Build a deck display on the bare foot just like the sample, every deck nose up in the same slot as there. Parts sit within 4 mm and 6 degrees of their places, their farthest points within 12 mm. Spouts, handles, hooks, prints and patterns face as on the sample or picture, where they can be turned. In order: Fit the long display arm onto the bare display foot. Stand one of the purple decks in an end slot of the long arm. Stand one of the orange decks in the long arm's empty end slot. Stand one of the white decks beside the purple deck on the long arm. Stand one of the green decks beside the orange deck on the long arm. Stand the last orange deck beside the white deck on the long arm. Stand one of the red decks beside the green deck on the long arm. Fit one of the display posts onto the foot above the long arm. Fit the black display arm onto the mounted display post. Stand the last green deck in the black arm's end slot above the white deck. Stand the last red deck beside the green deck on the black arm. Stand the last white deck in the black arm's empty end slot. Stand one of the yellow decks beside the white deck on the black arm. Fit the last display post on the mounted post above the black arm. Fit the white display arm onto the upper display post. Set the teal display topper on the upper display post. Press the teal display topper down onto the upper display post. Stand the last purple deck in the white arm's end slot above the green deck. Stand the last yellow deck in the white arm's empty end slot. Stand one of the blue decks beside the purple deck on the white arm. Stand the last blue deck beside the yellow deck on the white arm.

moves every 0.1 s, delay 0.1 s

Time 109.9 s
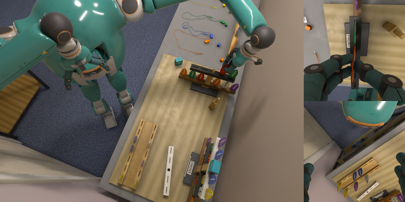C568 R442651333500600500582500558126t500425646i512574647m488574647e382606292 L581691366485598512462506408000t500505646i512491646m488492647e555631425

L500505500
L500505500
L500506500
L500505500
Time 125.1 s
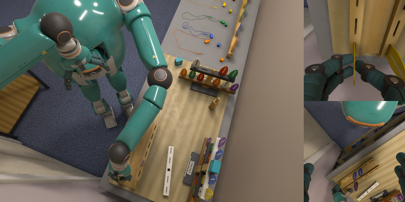C568 R442651333500600500582500558126t500425646i512574647m488574647e382606292 L464726252489594468594500467000t500507645i512493646m488494647e506660336

L517474520500507501500
L528477532500513501500
L536481541501517501500
L540484545501518501500
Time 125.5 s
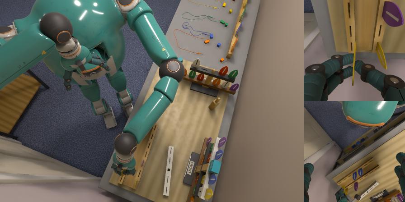C568 R442651333500600500582500558126t500425646i512574647m488574647e382606292 L471715261485594469590501457000t500507645i512493646m488494646e520654342

L540485545501518500500e547489539
L540486546501518500500e541489541
L540486546501519501500e536491544
L540486545501519501500
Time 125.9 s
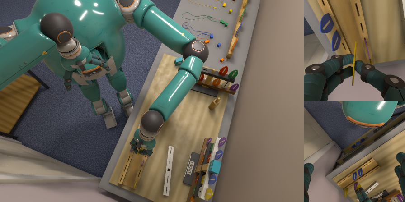C568 R442651333500600501582500558126t500425646i512574647m488574647e382606292 L488709281477594475576501435000t500507645i512493646m488494646e541650360

L540488546501518501500
L540487546501518500500
L540486545501519500500
L539487545502519500500
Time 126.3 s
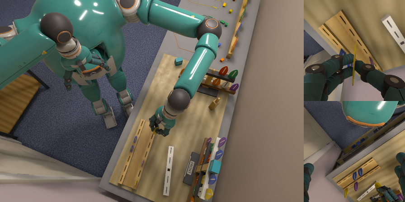C568 R442651333500600500582500558126t500425646i512574647m488574647e382606292 L505702302470594483555502416000t500507645i512493646m488494646e553646381

L539487545502518500500
L539487545501518500500
L539487545501518500500
L539487545501519500500
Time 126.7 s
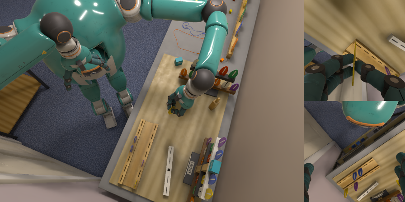C568 R442651333500600500582500558126t500425646i512574647m488574647e382606292 L522696322466594493530503405000t500507645i512493646m488494646e557641400

L539487545501519500500
L539488545501518500500
L539488545501518500500
L538488546501519500500
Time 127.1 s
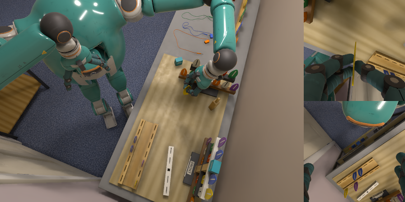C568 R442651333500600500582500558126t500425646i512574647m488574647e382606292 L539691343466594503503504400000t500507645i512493646m488494646e557634416

L537488546501519500500
L535491545501518500500
L530495541501516499500
L521504529501511499500
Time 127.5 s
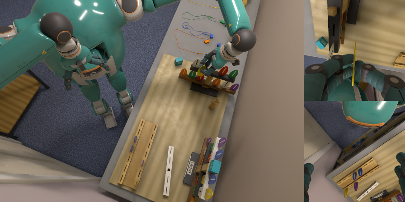C568 R442651333500600500582500558126t500425646i512574647m488574647e382606292 L555686364467594513475505403000t500507645i512493646m488494646e554628429

L511511516501506500500
L505509506501503500500
hold
hold
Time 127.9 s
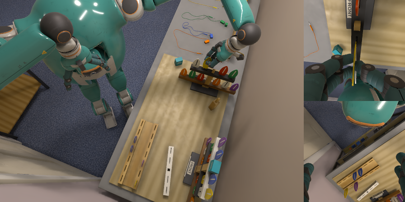C568 R442651333500600500582500557126t500425646i512574647m488574647e382606292 L562688373469594518464506407000t500507645i512493646m488494646e552626432

L499500500
hold
L500502500
L500503500499500500500
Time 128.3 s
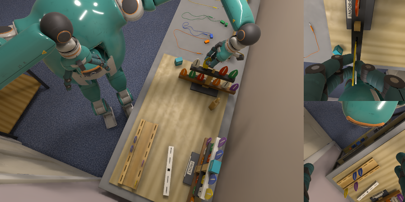C568 R442651333500600500582500558126t500425646i512574647m488574647e382606292 L561688373470594518464507407000t500507645i512493646m488494646e552626432

L500504500499501500500
L500503500499501501500
L500504499
L500505499
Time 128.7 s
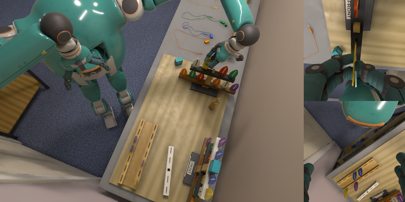C568 R442651333500600500582500558126t500425646i512574647m488574647e382606292 L561690373469594517463505407000t500507645i512493646m488494646e552626433

L500505500
L500504500
L500504500
L500505500
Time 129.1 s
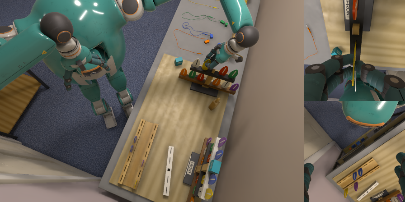C568 R442651333500600500582500558126t500425646i512574647m488574647e382606292 L562692373469594517463505407000t500507645i512493646m488494646e553626432

L500505500
L500505500
hold
L500501500
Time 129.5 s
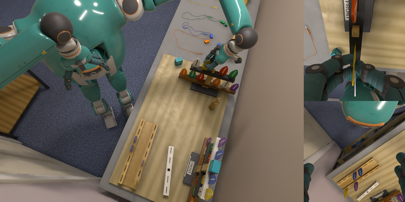C568 R442651333500600500582500558126t500425646i512574647m488574647e382606292 L561694373469594517463505407000t500507645i512493646m488494646e553627432

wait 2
L500501500t500494497i500505498m500505498
Lt500501500i500501500m500501500
L500501500t500501500i500498500m500498500
L500499500t500502500i500497500m500497500
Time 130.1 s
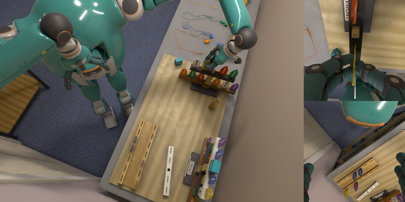C568 R442651333500600500582500558126t500425646i512574647m488574647e382606292 L561695373469594517463505407000t500508645i512493646m488493647e553627432

L500488500t500503500i500496500m500496500
L500476500t500508500i500492500m500492500
L500468499499499498500t500516500i500485500m500484500
L502467496498497497500t500522500i500478500m500478500
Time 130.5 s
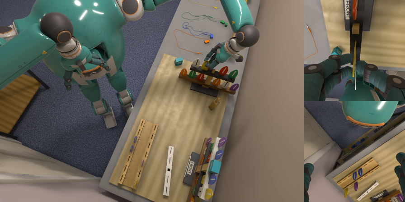C568 R442651333500600500582500558126t500425646i512574647m488574647e382606292 L562689373469594517463505407007t500512645i512488647m488489647e552626433

L505478488498491496500t500521500i500479500m500479500
L509492479498485495500
L513503472497480493500
L515509467497476492500
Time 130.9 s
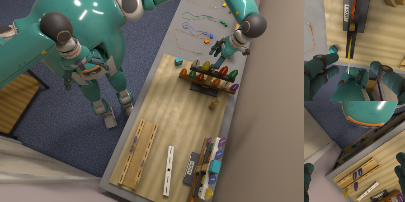C568 R442651333500600500582500558126t500425646i512574647m488574647e382606292 L564680368474596511476504403053t500536645i512466647m488466647e553625431

L514514466498475492500e506509481
L513519466499475492500e506509479
L512523467500474492500
L511525469500474491500
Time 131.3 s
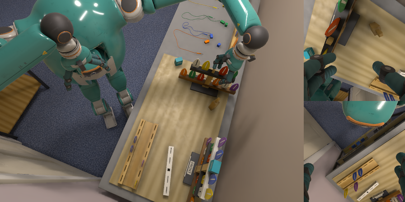C568 R442651333500600501582500558126t500425646i512574647m488574647e383607292 L571686353484599500513502401057t500538645i512463647m488464647e555630423

L509529472501477491500
L508529475502481492500
L505531485502488494500
L502530494501495496500
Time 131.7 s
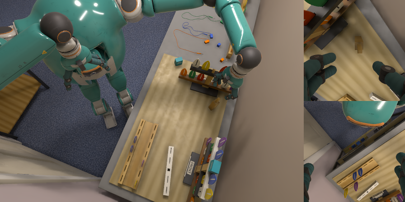C568 R442651333500600500582500558126t500425646i512574647m488574647e382606292 L575698340497600499546501411057t500538645i512463647m488464647e558637413

L500519499
hold
hold
hold
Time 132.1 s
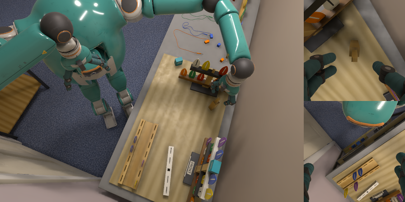C568 R442651333500600500582500558126t500425646i512574647m488574647e382606292 L576707339500600500550500414057t500538645i512463647m488464647e558640411

L500511500t500495500i500505500m500505500
L501523500
L501533500t500495500i500505500m500505500
L500537499t500495500i500505500m500505500
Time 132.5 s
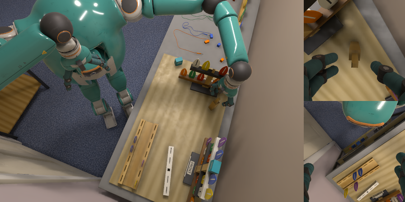C568 R442651333500600500582500558126t500425646i512574647m488574647e382606292 L576713339500600500550500414050t500534645i512467647m488467647e558641411

L500538499t500495500i500505500m500505500
L501535500t500495500i500505500m500505500
L501529500t500495500i500505500m500505500
L500522500t500495500i500505500m500505500
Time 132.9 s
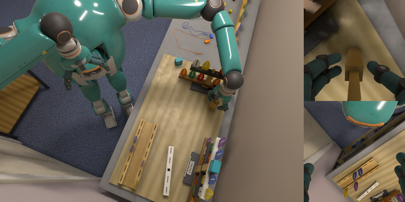C568 R442651333500600500582500558126t500425646i512574647m488574647e382606292 L576729339500600500550500413039t500528645i512472647m488473647e559648409

L500514500t500495500i500505500m500505500
L499507500t500495500i500505500m500505500
L500503500t500495500i500505500m500505500
L500501500t500495500i500505500m500505500
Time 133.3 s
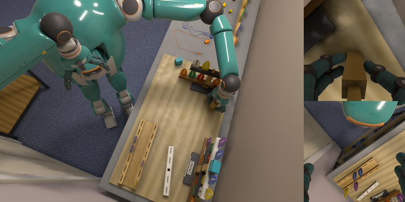C568 R442651333500600500582500558126t500425646i512574647m488574647e382606292 L576735339500600500550500413027t500522645i512478647m488479647e558652408

Lt500495500i500505500m500505500
Lt500499500i500505500m500502500
Lt500497499i500502499m500503499
L500498500t500492497i500505498m500506498
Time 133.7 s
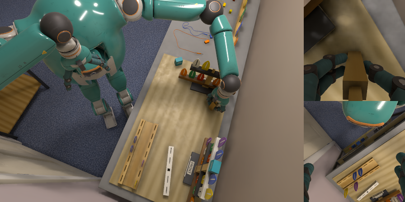C568 R442651333500600500582500558126t500425646i512574647m488574647e382606292 L576735339500600500550500413022t500520646i512481647m488481647e558652408

L500489501t500486494i500508496m500510496
L499476502500502500500i500509497
L495463507501508500500t500487495i500510496m500510496
L491454512501514500500i500510497
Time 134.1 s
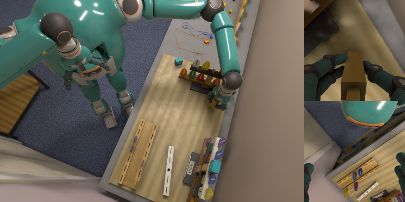C568 R442651333500600500582500558126t500425646i512574647m488574647e382606292 L576728339500600500548500412019t500518645i512482646m488482647e559649409

L488451517501518501500
L487449519501520501500
L488450522502521500500
L490451524502522500500
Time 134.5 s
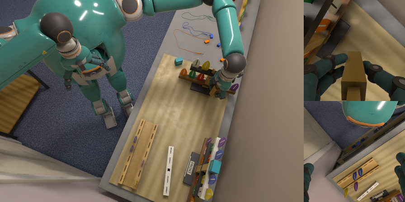C568 R442651333500600500582500558126t500425646i512574647m488574647e382606292 L571706347500600501522501402019t500518645i512482646m488482646e558638418

L493453528501524501500
L498458533501525501500
L503471537501524500500
L507487536502521500500
